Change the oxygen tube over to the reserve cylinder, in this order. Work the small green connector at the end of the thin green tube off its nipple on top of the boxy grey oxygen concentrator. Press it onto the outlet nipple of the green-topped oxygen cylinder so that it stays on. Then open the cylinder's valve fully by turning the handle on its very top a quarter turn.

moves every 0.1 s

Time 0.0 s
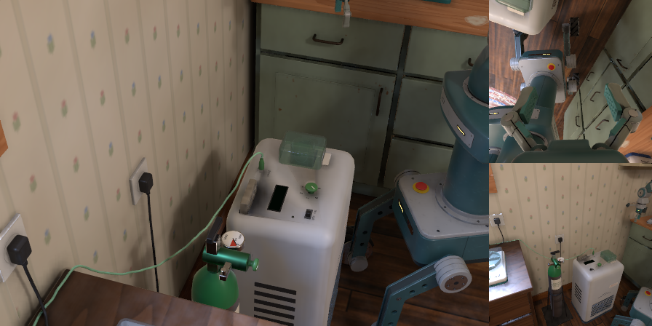C540 R562711643499600500486500599070

R501499500
R501499500500490500500
R501498500500474500500
R501498500500460500500
R501498500500452500500
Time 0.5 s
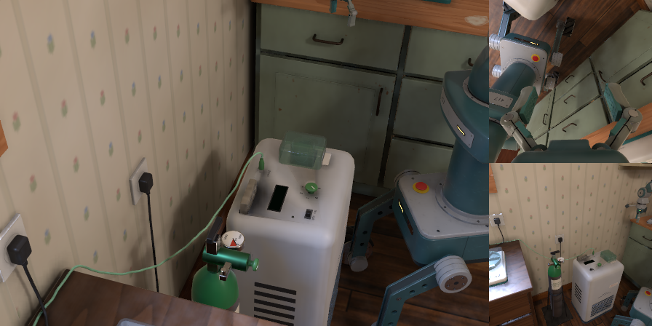C540 R562711643499600500444500583070

R501499500500452500500
R500499500500457500500
R500499500500470500500
R501498501500487500500
hold
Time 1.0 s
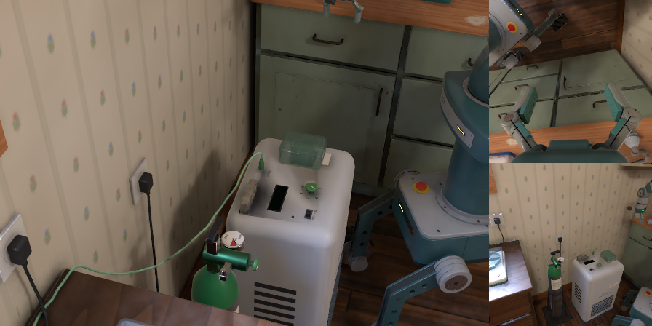C540 R562711643499600500409499542070

hold
R501499500
hold
hold
R502498500
hold
R501498500
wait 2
B500501499
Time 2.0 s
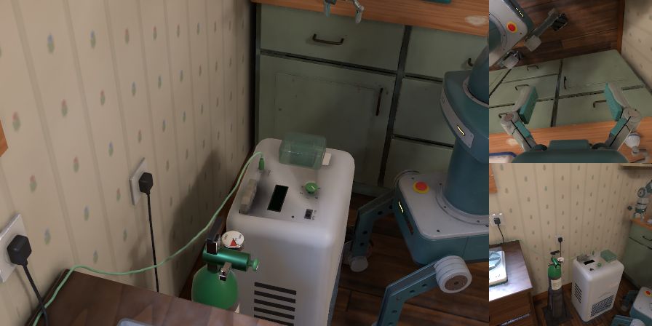C540 R562711643499600500409499542070

B500506494
B500516486
B500528477
B500539468
B501549459
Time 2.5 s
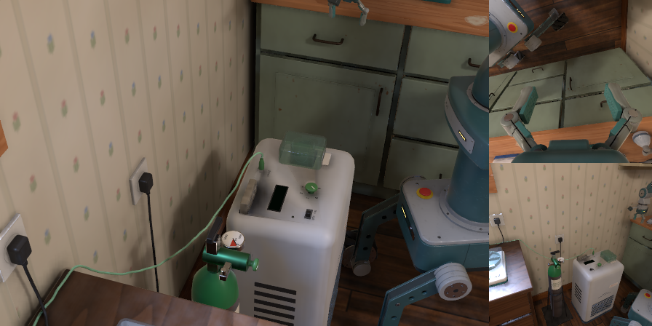C540 R566711640500600500413500548070

B502556452
B502559448
B502563445
B503565443
B503565442
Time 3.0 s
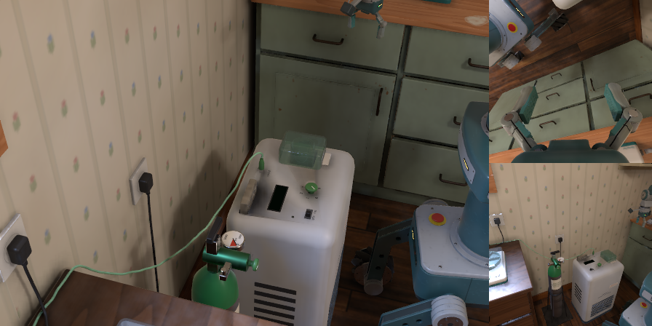C540 R575711625499600500424499565070

B503564444
B502561447
B502555452
B501548458
B501539465
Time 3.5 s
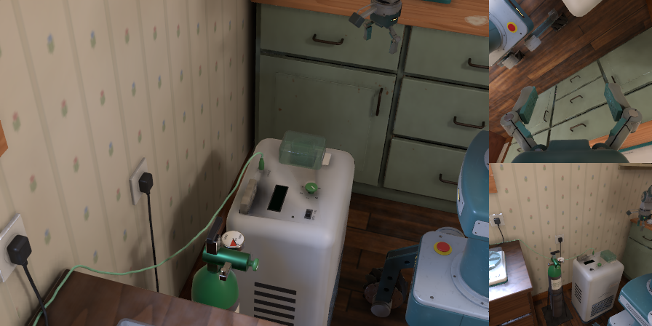C540 R581711610500600501436499577070

B500529473
B500519483
hold
hold
hold
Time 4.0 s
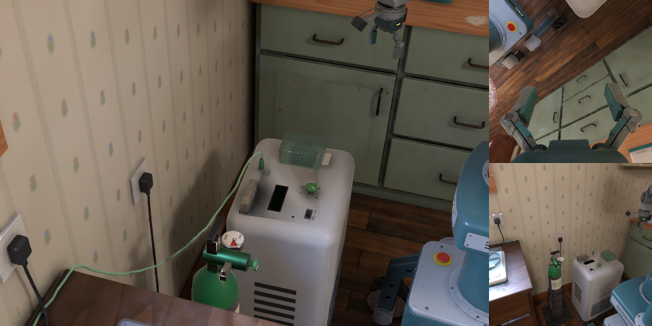C540 R583711605500600501442499582070

hold
hold
hold
hold
hold
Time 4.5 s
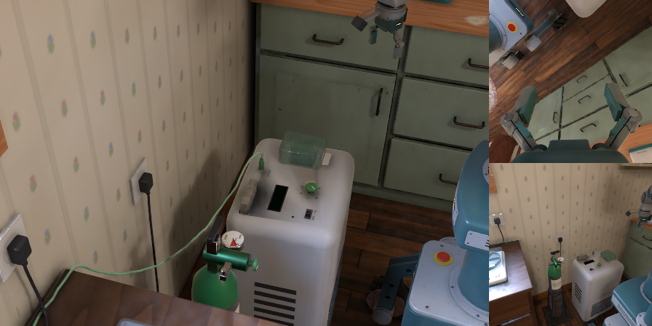C540 R583711606500600500442499582070

hold
R488506497
R473514494
R463521492
R458523491500500500493
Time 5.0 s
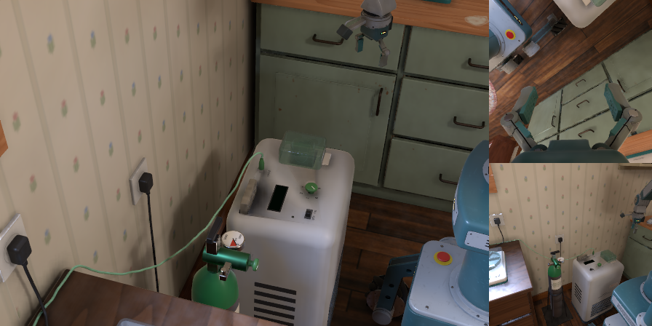C540 R573717603500600500442500581070

R455525490
R456525491500501501487
R456525491
R455525491500500500492
R455526491
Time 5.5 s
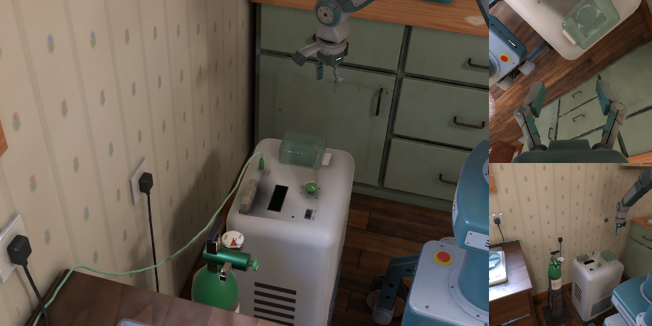C540 R548731598501600500443500582050

R458528491500500501492
R459530491
R460532492500500501492
R462534492
R464537492
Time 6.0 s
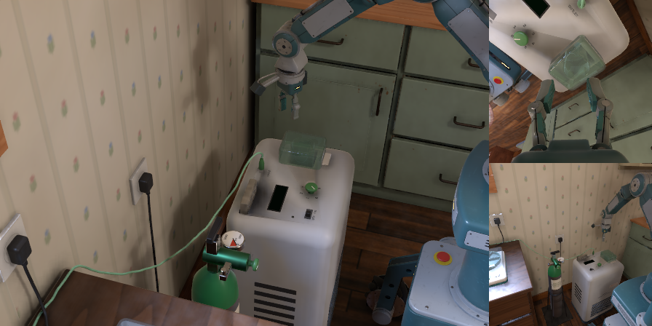C540 R527747593500600500442500582035

R467539494500501501500
R472539495
R480535496
R486527497
R493514499
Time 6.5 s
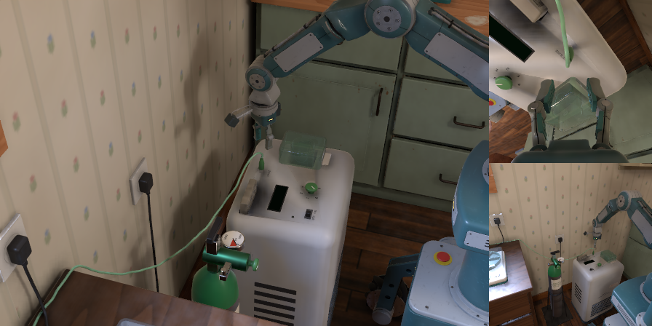C540 R511769590500600500443500582036

hold
hold
hold
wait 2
R501498501
hold
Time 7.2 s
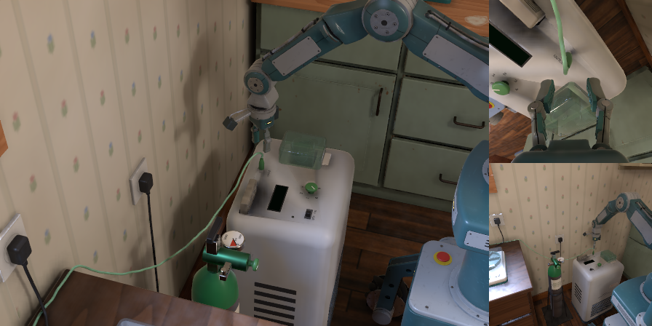C540 R511770590500600500443500582036

hold
hold
R501509498
R501521497
R501528497
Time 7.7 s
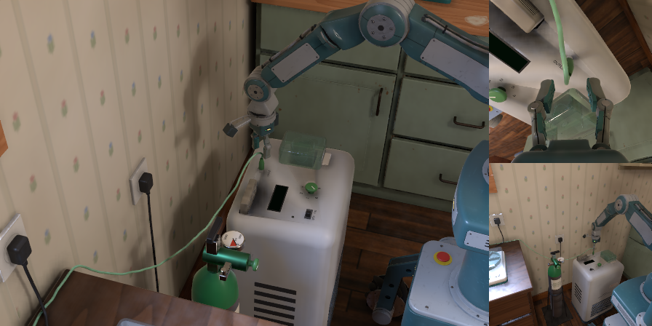C540 R511776589500600500443500582036

R501528498
R502523498
R501515499
R500507500
hold
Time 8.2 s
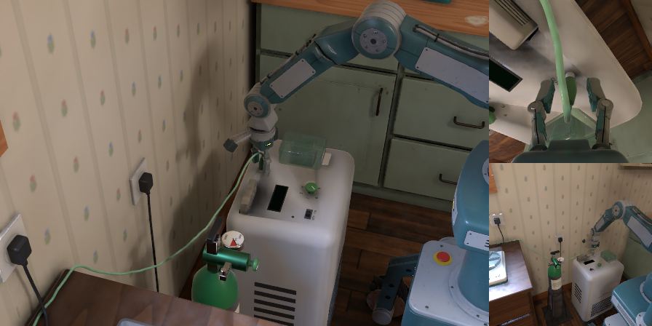C540 R511786589500600500443500582036

hold
R501498500500500500464
hold
hold
hold
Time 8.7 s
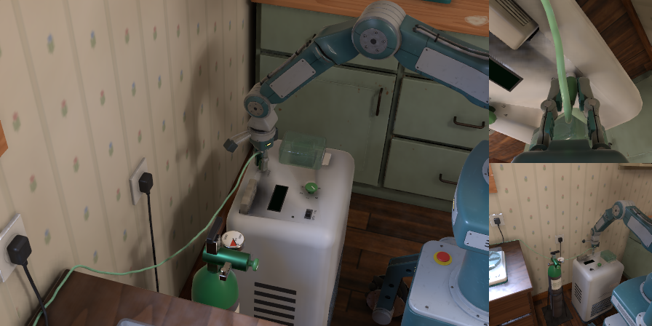C540 R511786588500600500443500582014

hold
hold
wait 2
R501494501
R501488501
R501477500
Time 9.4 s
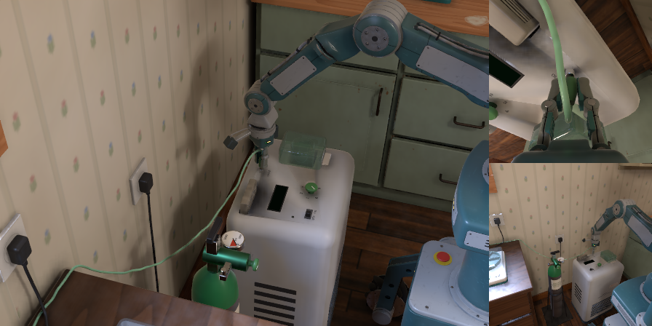C540 R511783589500600500443500582014

R500469498
R496460491
R491455483
R485460473500501499500
R481469465500502499500
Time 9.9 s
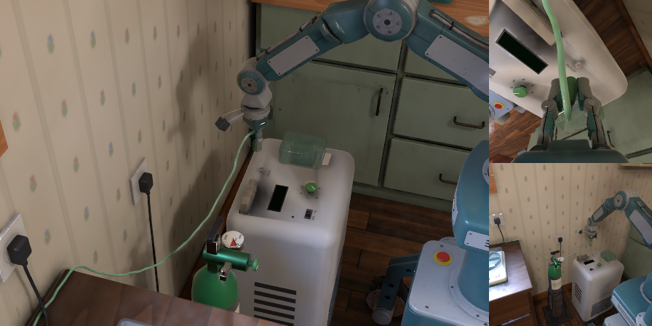C540 R506763579500600500444500583014

R477479458500502500500
R475484456500502501500
R475487455500502500500
R475487455500502500500
R476488455
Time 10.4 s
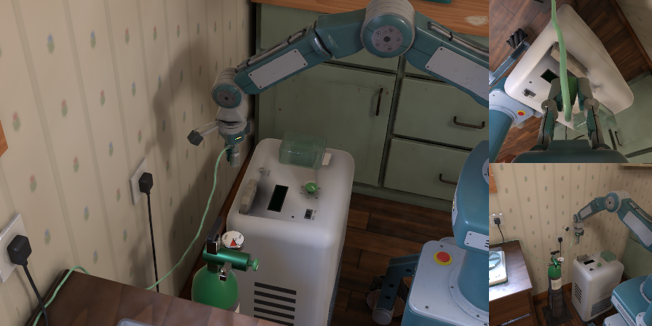C540 R492755554500600501447500585014

R476488455499502500500
R476488455
R478489454500502501500
R479491453
R481492452500501500500
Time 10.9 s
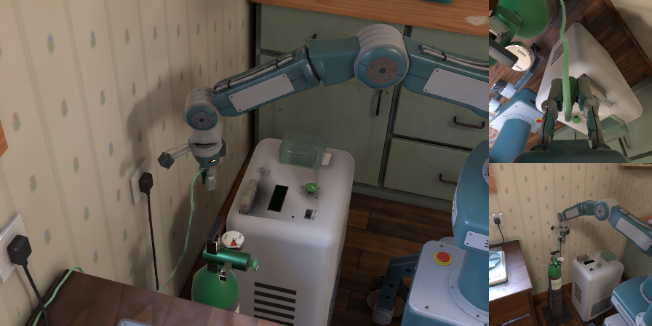C540 R480750528500600500450500586014

R483494451
R485496451
R488498454
R491498457
R500499464
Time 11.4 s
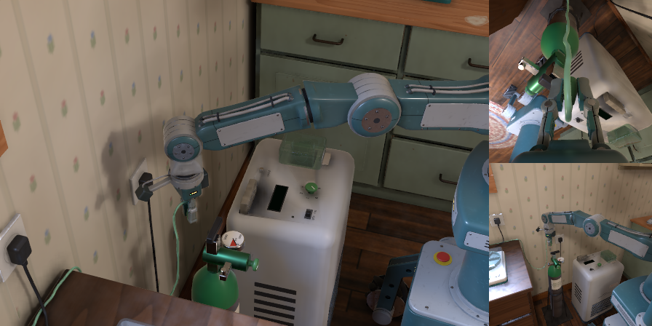C540 R473749503501600500450500587014

R511501471
R517500477
R521502479
R528510482
R534518487
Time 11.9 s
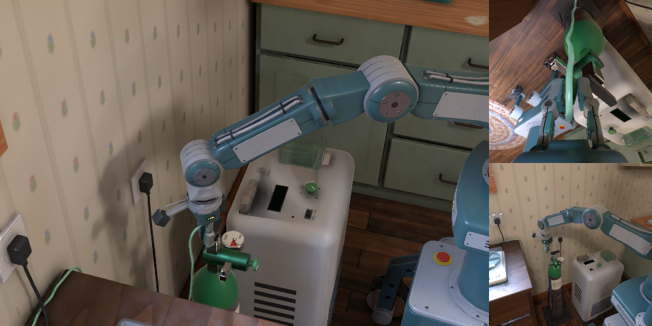C540 R484754491500600500450500587014

R524522494
R510521498
R503513500
R501503500
hold
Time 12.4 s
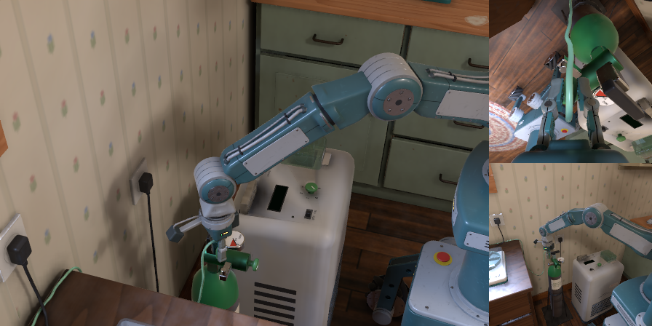C540 R488762489501600500450500587014

hold
hold
hold
hold
hold
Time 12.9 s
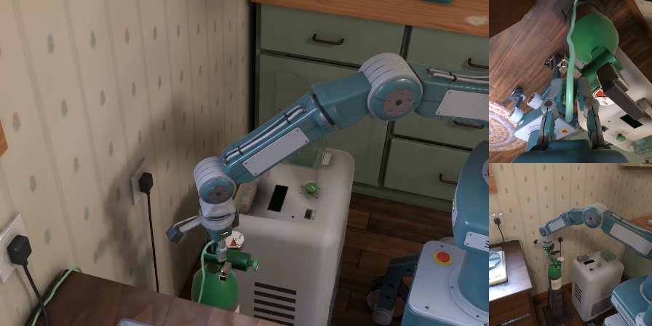C540 R488762489501600500450500587014

hold
hold
hold
hold
hold
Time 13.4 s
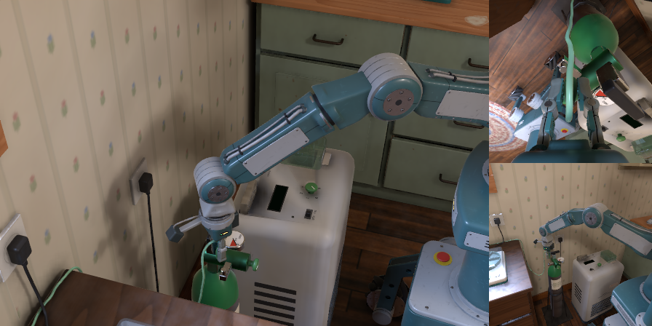C540 R488762490501600500450500587014

hold
R505506497
R508514493
R506515495500500501500
R502511499
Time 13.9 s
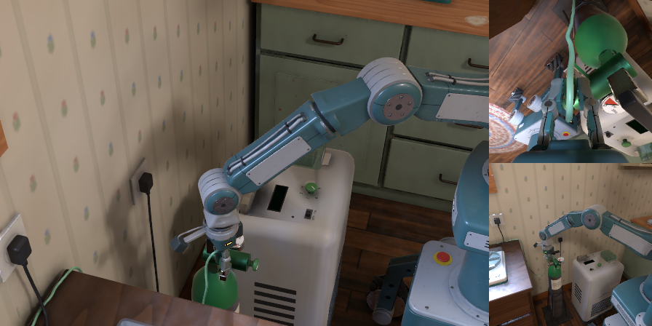C540 R490767488500600500450500587014

R501507501
R501505501
R501503501
R501504500
R501504500
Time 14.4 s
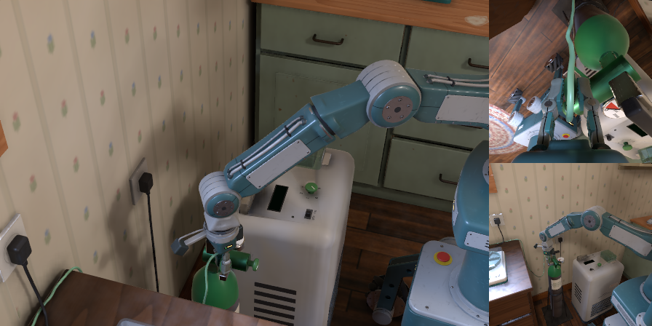C540 R490769488500600500450500587014

hold
hold
R501500500
R501497500
R501496500
hold
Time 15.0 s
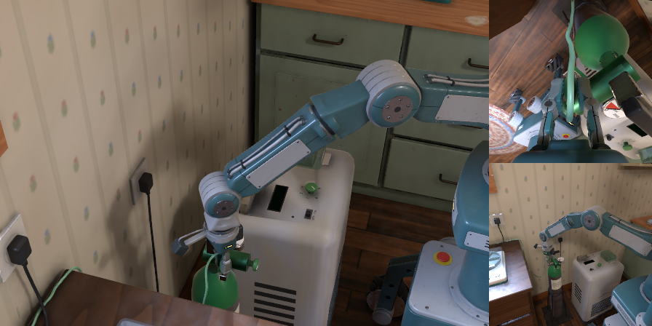C540 R490769488500600500450500587014

hold
R501496500500500500518
hold
hold
hold
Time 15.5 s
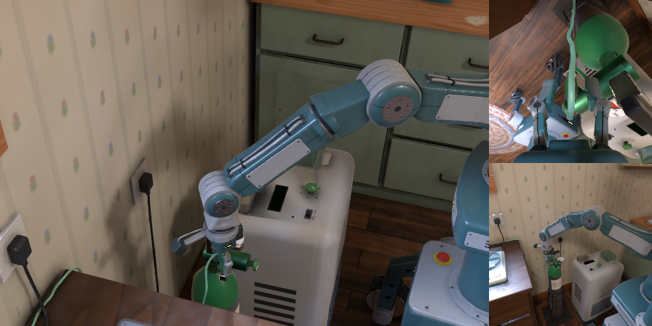C540 R490768487500600500450500587032

R501498501
hold
R502491501
R504478502
R505469503500496500500
R505468503500488500500
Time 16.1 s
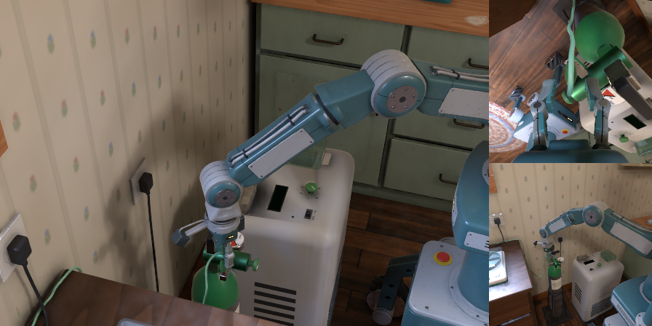C540 R491761488500600500448500585032

R503471504500483500500
R501473507500482500500
R498477513500481500504
R494485519500481499500
R490493522500481499500
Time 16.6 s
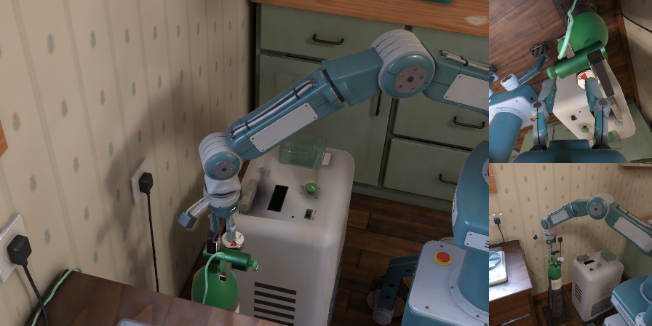C540 R490749494500600500422500563032

R489500524499481500500
R490507520499482500500
R493516515500482500500
R497521508500485501500
R500521503500490501500
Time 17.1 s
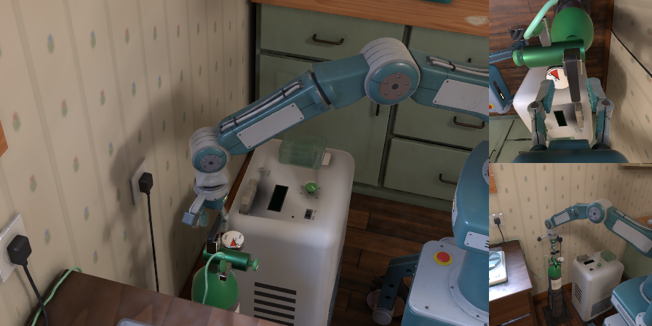C540 R485754502500600500407500536036

R501515501500495500500
R501506501
R501500501
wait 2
R501498500500500500464
hold
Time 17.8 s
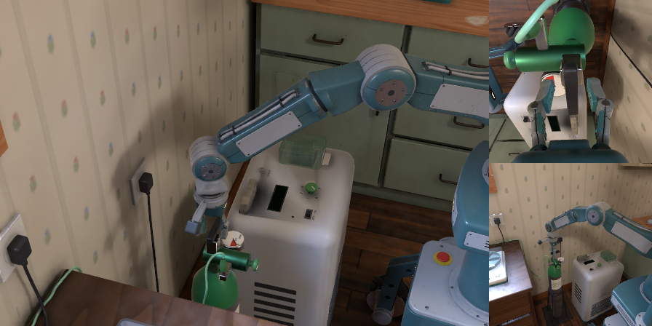C540 R485760503500600500404500530036

hold
hold
hold
hold
R502499500500494500500
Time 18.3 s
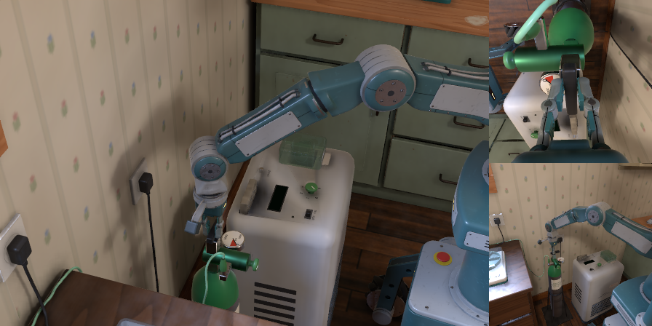C540 R485760503500600500404500529014

R502499500500483500500
R502499500500470500500
R502499500500458500500
R502499500499451500500
R502499500499448500500
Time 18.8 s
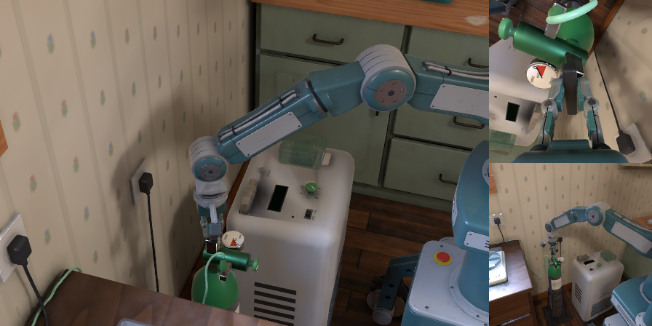C540 R485760503500600500404500471014

R502499500499447499500
R503499500499449499500
R503499500499456500500
R503499500499464500500
R503499500499473499500
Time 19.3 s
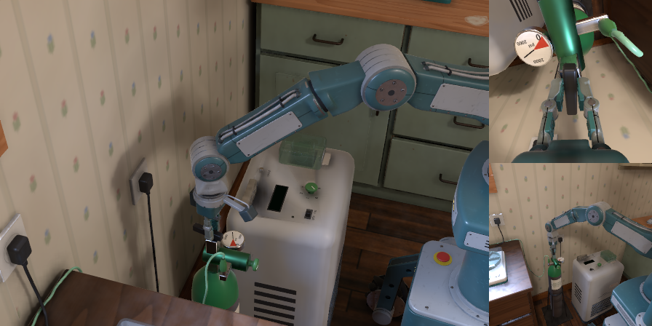C540 R485760503499600500458500409014

R503499500500482499500
R503499501500489499500
hold
hold
R503499501500498499520
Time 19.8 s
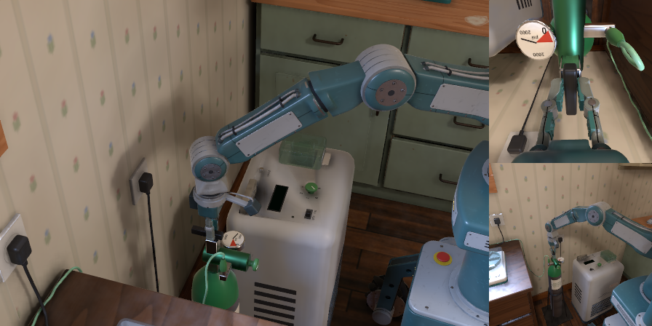C540 R485760503500600500473500404014

hold
hold
R501497500
R501495500
R501484500
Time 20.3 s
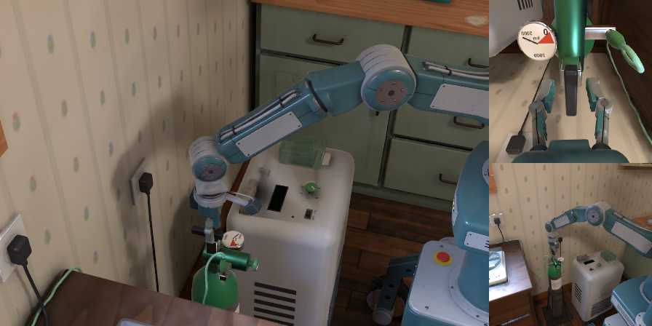C540 R485759503500600500474500403034

R501469501500500501519
R501457501
R501451500500500500532
R501448500
R501449500
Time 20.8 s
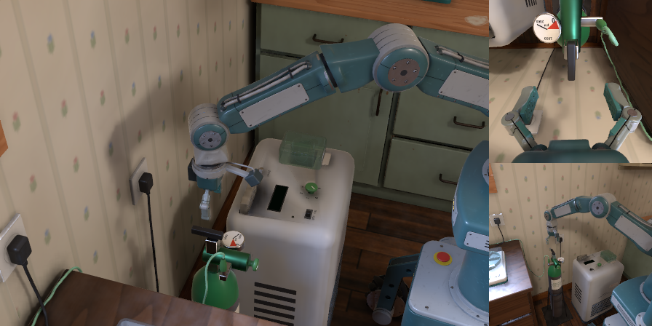C540 R485737503500600500474500403070

R501457501
R501467501
R501481501
hold
hold
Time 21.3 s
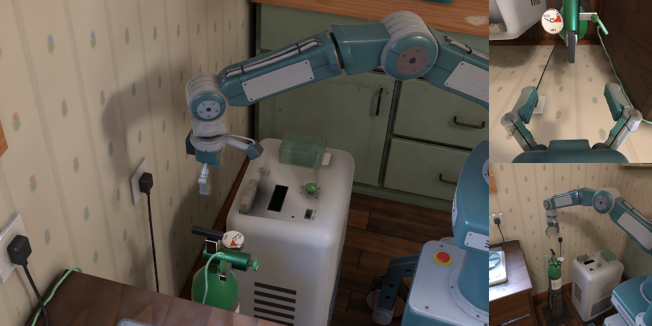C540 R485724503500600500475500403069

hold
R501498500
hold
hold
hold
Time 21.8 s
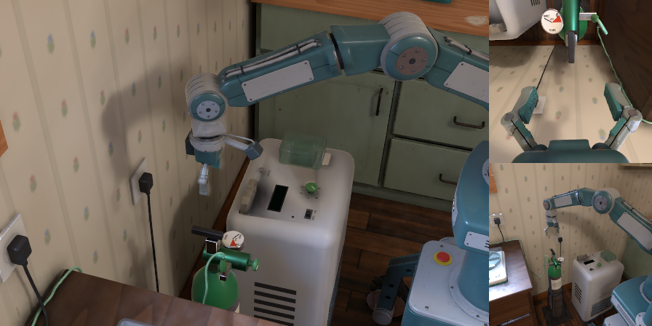C540 R485724503500600500475500403070

hold
hold
hold
hold
hold
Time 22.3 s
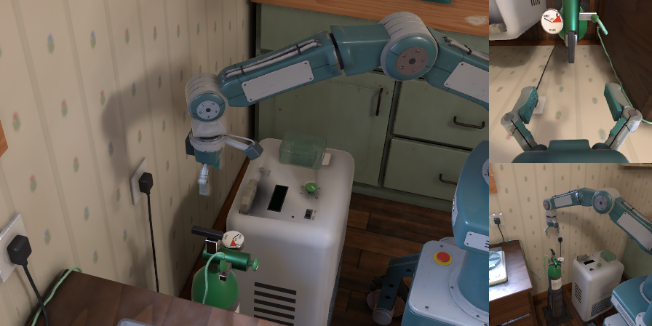C540 R485724503500600500475500403070

hold
hold
hold
hold
hold
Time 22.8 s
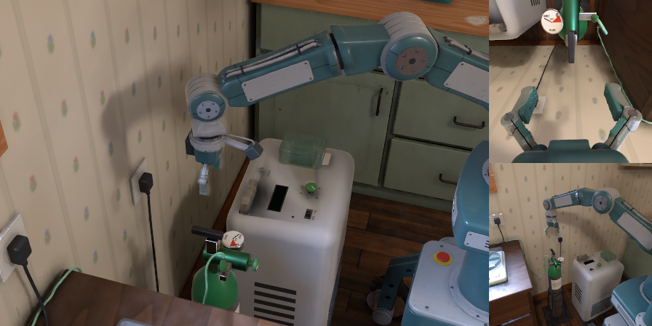C540 R485724503500600500475500403070

done
